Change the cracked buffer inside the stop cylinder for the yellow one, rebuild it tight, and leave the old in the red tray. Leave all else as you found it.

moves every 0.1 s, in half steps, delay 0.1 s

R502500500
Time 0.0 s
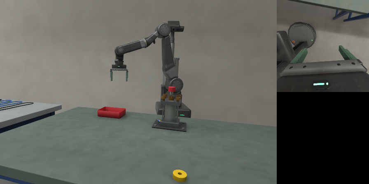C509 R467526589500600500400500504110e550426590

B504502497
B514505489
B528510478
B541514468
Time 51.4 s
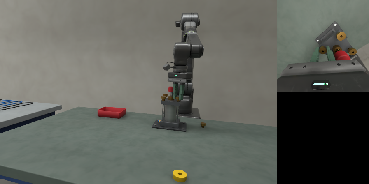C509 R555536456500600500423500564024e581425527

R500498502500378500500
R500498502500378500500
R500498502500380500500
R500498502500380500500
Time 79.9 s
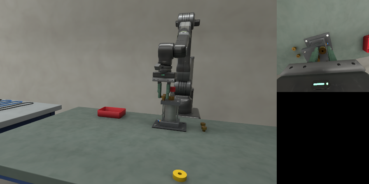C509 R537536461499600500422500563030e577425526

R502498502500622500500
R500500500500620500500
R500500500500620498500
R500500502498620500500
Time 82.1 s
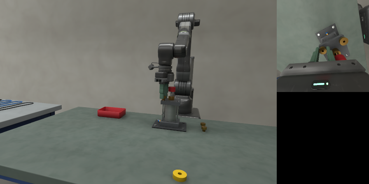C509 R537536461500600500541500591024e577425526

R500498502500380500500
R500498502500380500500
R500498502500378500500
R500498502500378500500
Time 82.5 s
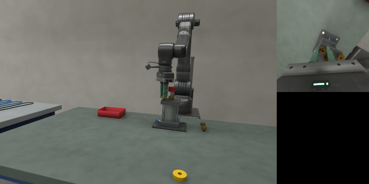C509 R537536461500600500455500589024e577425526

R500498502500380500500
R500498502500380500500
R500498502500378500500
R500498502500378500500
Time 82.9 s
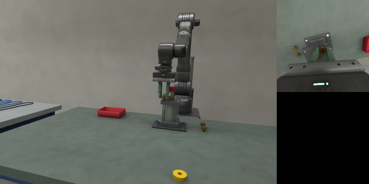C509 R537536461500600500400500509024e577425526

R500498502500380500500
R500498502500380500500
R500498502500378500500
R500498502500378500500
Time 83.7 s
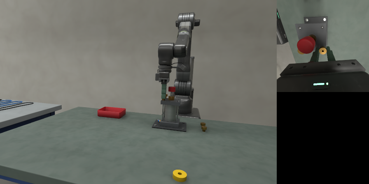C509 R537536461500600500502500400024e577425526

R500498502500380500500
R500498502500388500510
R500498502500428500506
R500498502500480500500
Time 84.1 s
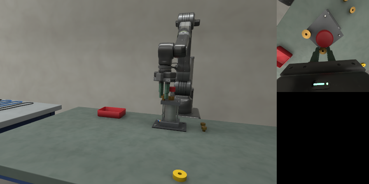C509 R537536461500600500569500428024e577425526

R500498502500544500500
R500500500500594500500
R500500500500616500500
R500500502500620500500
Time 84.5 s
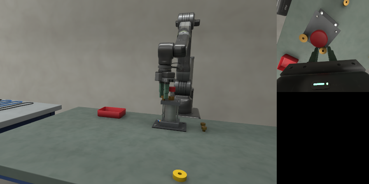C509 R537536461500600500521500402030e577425526

R500498502500620500500
R500498502500620500500
R500500500500622500500
R500500502500622500500
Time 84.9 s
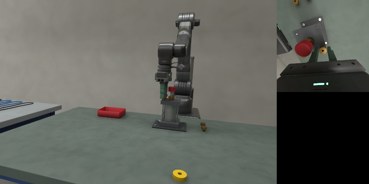C509 R537536461500600500428500430030e577425526

R502500502500620500500
R502498502500620500500
R500498500500620500500
R500500500500620500500
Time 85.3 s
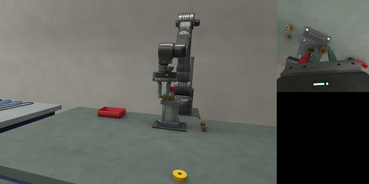C509 R537536461500600500400500500030e577425526

R500500502500622500500
R500500502500622500500
R500498502500620500500
R500498500500620500500
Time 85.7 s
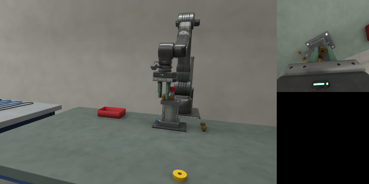C509 R537536461500600500438500578030e577425526

R502498500500622500500
R502500502498622500500
R500500502498620500500
R500500502500620500500
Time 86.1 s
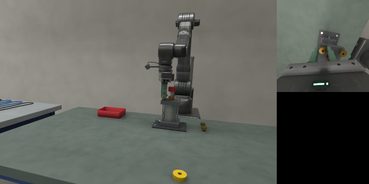C509 R537536461500600500533500594030e577425526

R500500502500620500500
R500498500500620500500
R500498502500622500500
R500500502500614500470
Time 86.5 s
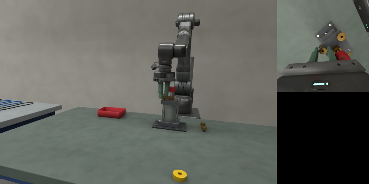C509 R537536461500600501590500543030e577425526

R502500502500572500500
R502498500500528500500
hold
R500498500
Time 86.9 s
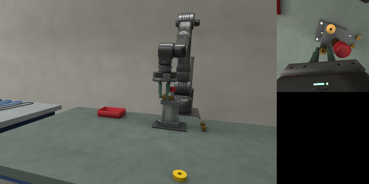C509 R537536461500600501599500512024e577425526

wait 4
R500498500498450500500
R500498500498402500500
R500498500500382500500
R500498500500380500500
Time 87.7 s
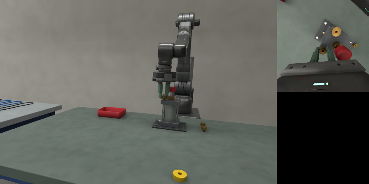C509 R537536461500600500584500555024e577425526

R500498500500378500500
R500498500500378500500
R500498500500378500500
R500498500500380500500
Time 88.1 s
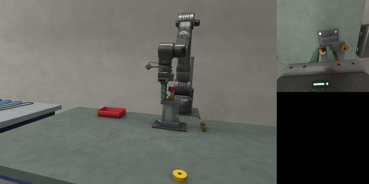C509 R537536461500600500509500600024e577425526

R500498500500380500500
R500498502500380500500
R502498502500378500500
R502498502500378500500
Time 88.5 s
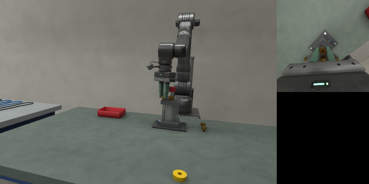C509 R537536461500600500421500561024e577425526

R500498502500378500500
R500498502500380500500
R500498502500380500500
R500498502500380500500
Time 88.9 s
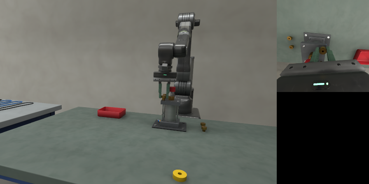C509 R537536460500600500401500487024e577425526

R500498502500378500500
R500498502500378500500
R500498502500380500500
R500498502500380500500
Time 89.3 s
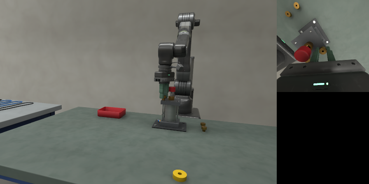C509 R538536461500600500448500414024e577425526

R500498502500378500500
R498498502500378500500
R498498502500380500500
R498498502500388500510
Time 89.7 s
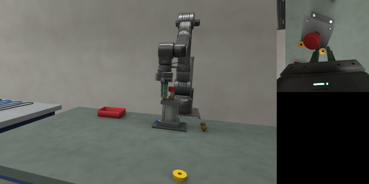C509 R538536461500600500534500406024e577425526

R500498500500428500506
R500498500500478500500
R500498500500542500500
R500498500500594500500
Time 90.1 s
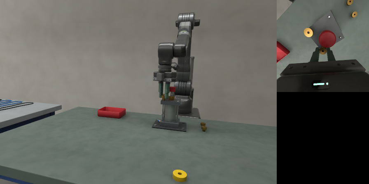C509 R537536461500600500567500426034e577425526

R500500502500618500500
R500500502500622500500
R500498502500620500500
R500498500500620500500
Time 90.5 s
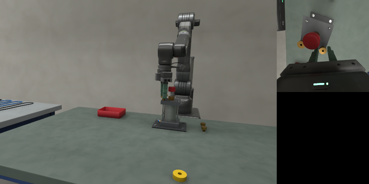C509 R537536461500600500488500401030e577425526

R500500502500620500500
R500500502500622500500
R500500502500622500500
R502498500500620500500
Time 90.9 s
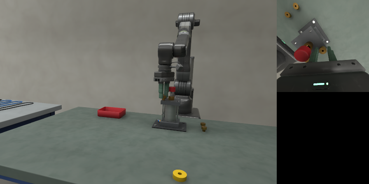C509 R537536461500600499415500448030e577425527

R502500500500620500500
R500500502500620500500
R500500502500622498500
R500498502500622498500
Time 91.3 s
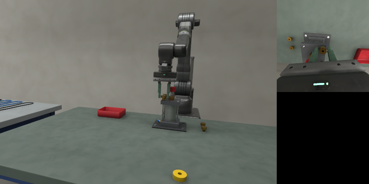C509 R537536461500600500410500544030e577425526

R500498502500620500500
R500498502500620500500
R502500500500620500500
R500500500500622500500
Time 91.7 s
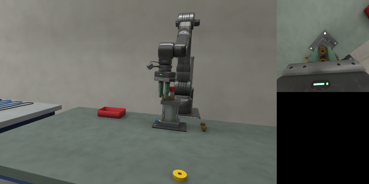C509 R537536461500600500467500594030e577425526

R500500500500622500500
R500498502500620500500
R502498502500620500500
R502498502500620500500
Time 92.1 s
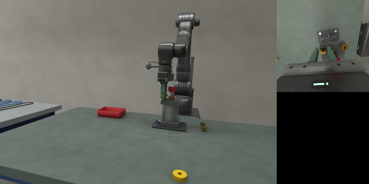C509 R537536461500600501562499578030e577425526

R500500500498622500500
R500500500498614500470
R500500502500572500500
R500498502500528500500
